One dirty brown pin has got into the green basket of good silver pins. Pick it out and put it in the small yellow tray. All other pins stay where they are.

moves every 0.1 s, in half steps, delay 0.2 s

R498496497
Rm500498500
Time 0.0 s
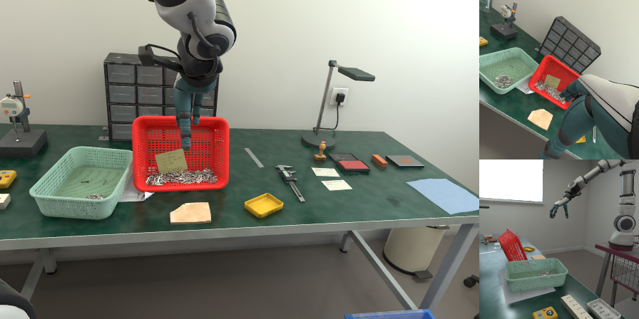C525 R479559404500600500480500598096t515488623i521606624m504606625r487607622e447459306

Ri498500500m500481499r500489501
Ri496500500m500456485r500458494
Ri495500500m502445462r502437467
Rm502459456r503449447
Ri498500500m502482469r502478457
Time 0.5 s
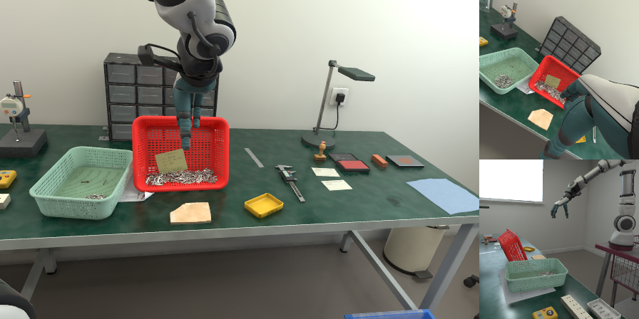C525 R479559404500600500480500598086t515488623i518605624m504572617r487577620e447459306

Rr501496479
Rm500499494r500499493
R499498498t500501500i500499500m500500495r500500495
R486504505t500512501i500489501
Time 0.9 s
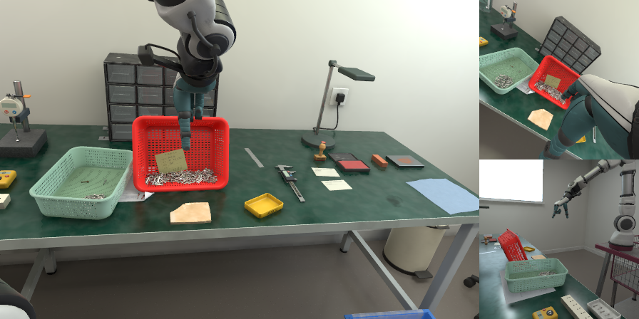C525 R479559404500600500480500598072t515488623i516605624m506543578r490540570e447459306

R466514518t500514501i500488501
R446524528t500513499i499485495
R432532536t500511493i500486488
R427534540t501513485i501487483
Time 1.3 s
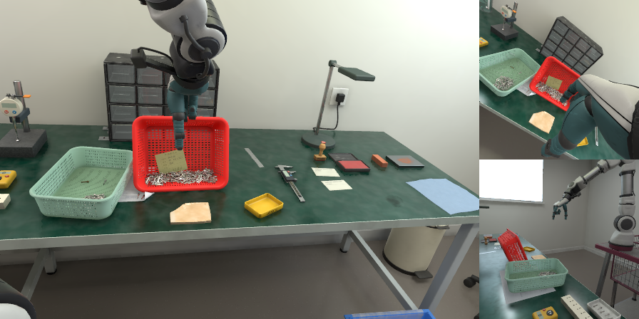C525 R474562407500600500480500598054t515500624i516594625m506543574r490540566e448459307

R422536543t500511485i501490488
R422536543t501511489i501490494
R422538543t501514495i501490499
R421538544t502514498i502488500
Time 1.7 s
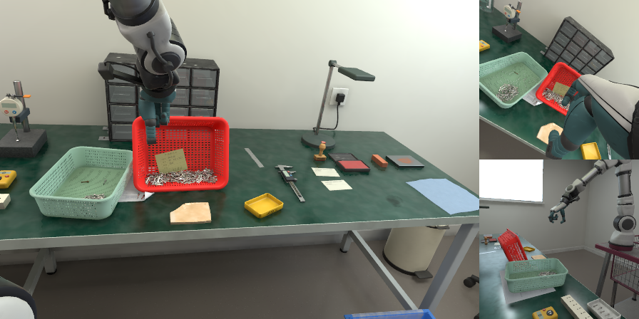C525 R458570416500600499480501598030t516515609i516576608m506543574r490540566e448461315

R422536543t501509499i501488500
R422536543i500495500
R422536543t500502500i500496500
R425534544t500505500
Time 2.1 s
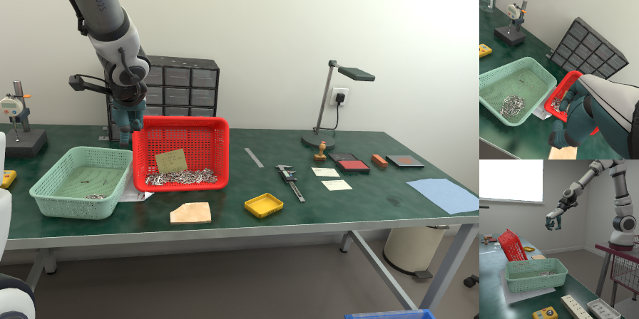C525 R441579426500600499480500598008t518529606i518562608m506543574r490540566e448463327

R425536544502502499500t500497499i501495498
R429540546t501504497i502491496m500500498r500501498
R429546548t500501500i500499500m500500501r500501500
R436550551t500506499i500497499m500500499r500500499
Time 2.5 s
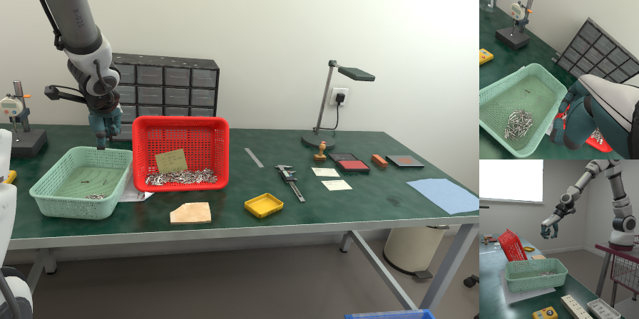C525 R425588436500600500480500598005t517531606i518559607m506543574r490540566e442469341

R440550553t500501502i499504502m500500502r500499501
R445554554t500500501
R454558555r500500501
R462560553
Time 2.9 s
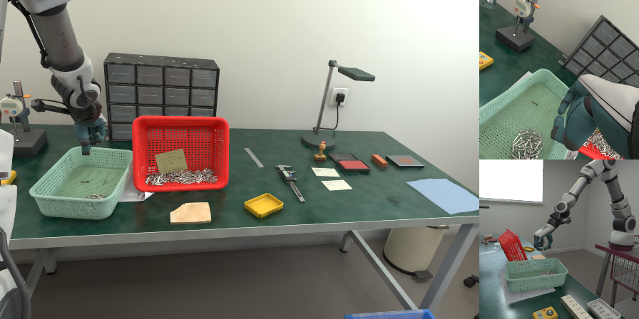C525 R411600448500600500480501598000t518535606i519557607m506543574r490540565e433477356

R470558550
R481550544
R488542537
R493524520
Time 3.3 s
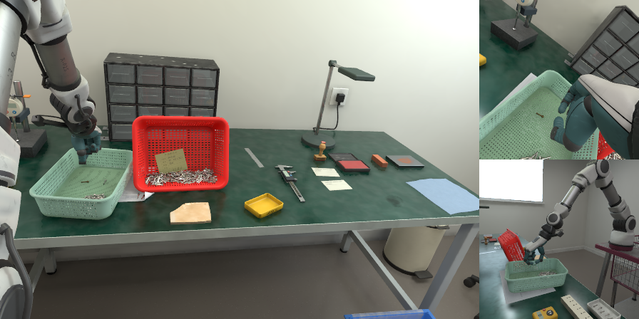C525 R404614460500600499480501598002t518534606i518559608m506543575r490540566e427490370

R496508508
hold
hold
hold
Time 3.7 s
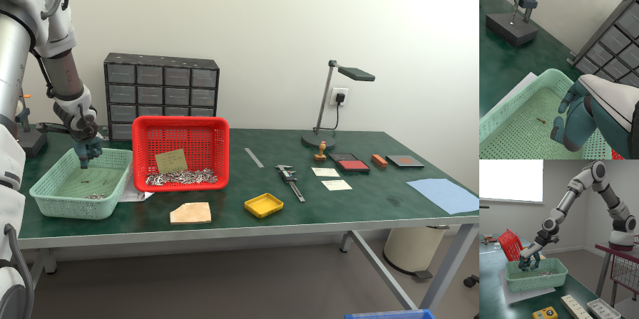C525 R402619465500600500480500598002t518534606i518559608m506543575r490540566e426496376

hold
hold
R499494496
R499492496
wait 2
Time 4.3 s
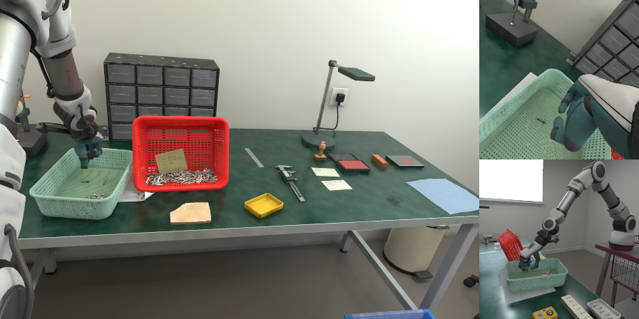C525 R403619464500600500480500598002t518534606i518559608m506543575r490540566e427496376

hold
R496514501
R491532504
R489544506500498500500
R490542503
